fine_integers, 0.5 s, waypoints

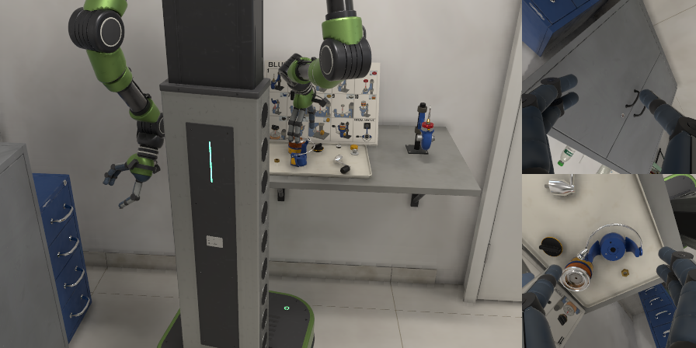R 296 -145 880, 0 -1 -100, -97 26 -1, 114, tips 0 -66 145, 12 65 146, -12 65 147. L -82 340 784, -23 66 -72, -54 -70 -47, 72, tips 0 45 145, 12 -44 146, -12 -44 146. Base. Camera -1352 -450 1567, 86 23 -45, 26 -97 0
29552,-14464,88028,19110,-24917,135,11375,0,-6598,14539,1152,6472,14649,-1152,6501,14669,-8227,34038,78420,-23635,6013,5437,7231,0,4534,14526,1151,-4426,14615,-1152,-4387,14608,0,0,0

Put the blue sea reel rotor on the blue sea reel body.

29469,-13431,81929,19110,-24893,14,11374,0,-6589,14510,1152,6471,14642,-1152,6478,14653,-8250,34069,78403,-23637,6015,5438,7280,0,4557,14526,1152,-4457,14616,-1152,-4419,14610,2,4,1
